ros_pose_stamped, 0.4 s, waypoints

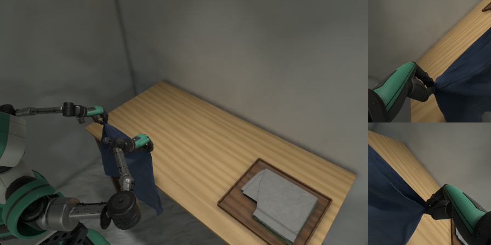R 559 -158 971, 29 -8 -95, 94 19 27, 0, tips 15 41 124, 22 53 126, 3 48 124, -12 47 122, -28 49 109. L 560 177 967, 25 -5 -97, -95 20 -25, 0, tips 15 -35 123, 21 -48 125, 5 -48 126, -12 -47 122, -28 -48 109. Base. Camera 52 -909 1930, 54 51 -67, 65 -76 -5
right_pose: {position: {x: 0.5594, y: -0.1579, z: 0.9713}, orientation: {x: 0.632, y: 0.760, z: 0.059, w: 0.138}}
right_gripper: {position: 0.0000}
right_thumb: {thumb_x: 0.0148, thumb_y: 0.0414, thumb_z: 0.1245}
right_index: {index_x: 0.0217, index_y: 0.0526, index_z: 0.1263}
right_middle: {middle_x: 0.0032, middle_y: 0.0484, middle_z: 0.1244}
right_ring: {ring_x: -0.0124, ring_y: 0.0468, ring_z: 0.1220}
right_little: {little_x: -0.0275, little_y: 0.0492, little_z: 0.1092}
left_pose: {position: {x: 0.5600, y: 0.1767, z: 0.9674}, orientation: {x: -0.623, y: 0.772, z: -0.099, w: 0.079}}
left_gripper: {position: 0.0000}
left_thumb: {thumb_x: 0.0151, thumb_y: -0.0355, thumb_z: 0.1230}
left_index: {index_x: 0.0214, index_y: -0.0478, index_z: 0.1248}
left_middle: {middle_x: 0.0055, middle_y: -0.0478, middle_z: 0.1261}
left_ring: {ring_x: -0.0124, ring_y: -0.0465, ring_z: 0.1219}
left_little: {little_x: -0.0276, little_y: -0.0484, little_z: 0.1091}
base: {forward: 0.0000, left: 0.0000, turn_left: 0.000}

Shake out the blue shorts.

right_pose: {position: {x: 0.6074, y: -0.1530, z: 0.9393}, orientation: {x: 0.632, y: 0.760, z: 0.061, w: 0.139}}
right_thumb: {thumb_x: 0.0196, thumb_y: 0.0776, thumb_z: 0.1048}
right_index: {index_x: 0.0187, index_y: 0.0290, index_z: 0.1148}
right_middle: {middle_x: 0.0047, middle_y: 0.0399, middle_z: 0.1195}
right_ring: {ring_x: -0.0125, ring_y: 0.0472, ring_z: 0.1220}
right_little: {little_x: -0.0277, little_y: 0.0500, little_z: 0.1092}
left_pose: {position: {x: 0.6074, y: 0.1826, z: 0.9344}, orientation: {x: -0.623, y: 0.772, z: -0.100, w: 0.081}}
left_thumb: {thumb_x: 0.0196, thumb_y: -0.0677, thumb_z: 0.1072}
left_index: {index_x: 0.0180, index_y: -0.0277, index_z: 0.1144}
left_middle: {middle_x: 0.0051, middle_y: -0.0367, middle_z: 0.1199}
left_ring: {ring_x: -0.0124, ring_y: -0.0473, ring_z: 0.1219}
left_little: {little_x: -0.0275, little_y: -0.0492, little_z: 0.1091}
base: {forward: 0.0001, left: 0.0000, turn_left: 0.000}
